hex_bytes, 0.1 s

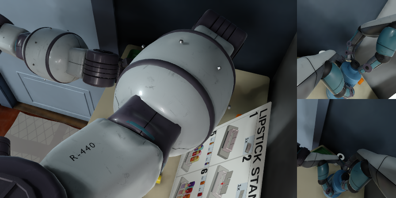R 117 616 516, 0 100 -1, 20 1 98, 35, tips 21 30 153, 34 86 155, 9 85 154. L 112 692 515, 75 53 -41, -49 1 -87, 73, tips 22 -12 153, 34 -105 155, 9 -105 154. Base. Camera 785, 0 82 57, 100 0 0

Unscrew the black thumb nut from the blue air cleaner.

8008008007FE7F4902B44800800800800800800800800800800800800800800800828800800800800800800800800800800800800
